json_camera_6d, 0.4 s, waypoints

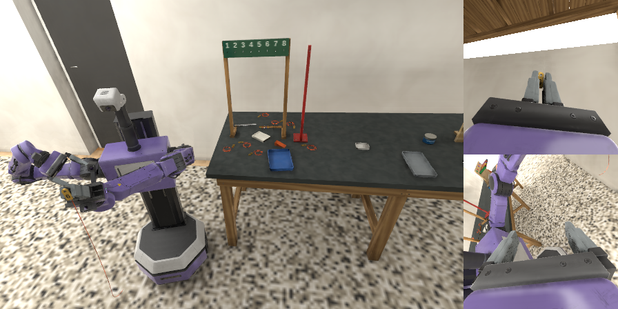R -629 83 1061, 88 44 18, -32 82 -47, 94. L -389 90 624, 13 -23 -97, -96 23 -18, 13. Base. Camera 981, -8 -80 -59
{"right": {"position": [-0.629, 0.083, 1.061], "rotation": [0.355, -0.361, -0.862, -0.316, 0.822, -0.474], "gripper": 0.094}, "left": {"position": [-0.389, 0.090, 0.624], "rotation": [-0.258, -0.948, 0.188, -0.958, 0.226, -0.179], "gripper": 0.013}, "base": [0.000, 0.000, 0.000]}

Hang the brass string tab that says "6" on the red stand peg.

{"right": {"position": [-0.629, 0.083, 1.060], "rotation": [0.356, -0.360, -0.862, -0.316, 0.822, -0.473], "gripper": 0.094}, "left": {"position": [-0.388, 0.091, 0.623], "rotation": [-0.258, -0.948, 0.187, -0.958, 0.225, -0.179], "gripper": 0.000}, "base": [0.097, 0.011, 0.225]}
